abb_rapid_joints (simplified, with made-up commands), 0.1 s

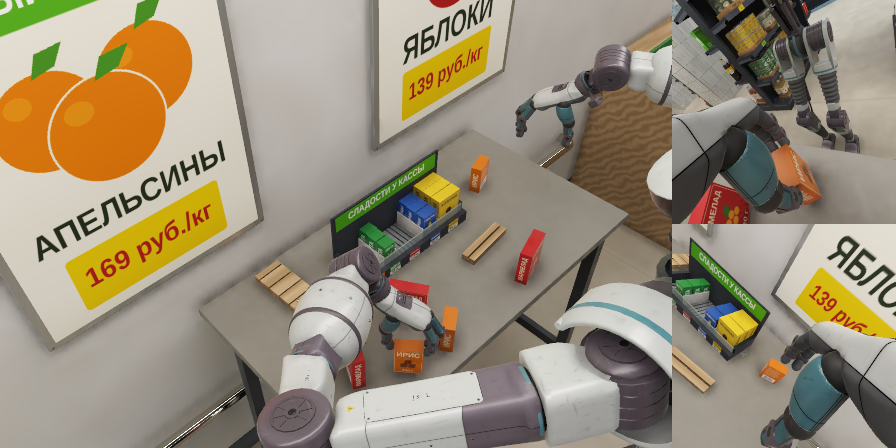R joints 88 87 -75 116 80 -54 15, 598 -453 272, 0 0 -100, 96 29 0, 97, tips 21 -1 153, 34 117 155, 9 117 155. L joints 89 57 -94 113 115 -75 -91, 463 188 100, -2 -1 -100, 75 66 -2, 63, tips 22 -15 153, 33 -99 155, 9 -99 155. Torso joints 538. Base. Camera -105 829 1338, 55 -44 -70, -66 -75 -5
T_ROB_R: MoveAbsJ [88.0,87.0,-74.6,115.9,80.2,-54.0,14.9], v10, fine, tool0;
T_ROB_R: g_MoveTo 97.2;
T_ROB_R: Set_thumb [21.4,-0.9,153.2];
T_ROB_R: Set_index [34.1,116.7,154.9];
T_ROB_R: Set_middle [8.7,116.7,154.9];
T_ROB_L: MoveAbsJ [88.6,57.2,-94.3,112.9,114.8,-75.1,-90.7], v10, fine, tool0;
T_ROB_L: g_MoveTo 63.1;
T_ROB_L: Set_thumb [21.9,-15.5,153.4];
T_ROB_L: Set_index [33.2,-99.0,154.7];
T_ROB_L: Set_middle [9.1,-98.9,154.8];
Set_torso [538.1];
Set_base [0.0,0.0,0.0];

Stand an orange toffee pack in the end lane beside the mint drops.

T_ROB_R: MoveAbsJ [87.9,87.1,-74.8,115.8,80.2,-53.9,14.9], v30, fine, tool0;
T_ROB_R: Set_thumb [21.5,-0.8,153.2];
T_ROB_R: Set_index [34.0,117.6,154.8];
T_ROB_R: Set_middle [8.7,116.8,154.9];
T_ROB_L: MoveAbsJ [92.0,57.8,-93.0,114.2,117.7,-77.1,-87.8], v300, fine, tool0;
T_ROB_L: g_MoveTo 48.2;
T_ROB_L: Set_thumb [21.9,-29.6,152.3];
T_ROB_L: Set_index [32.6,-92.2,154.3];
T_ROB_L: Set_middle [8.9,-90.9,153.5];
Set_torso [539.1];
Set_base [0.1,0.0,0.0];
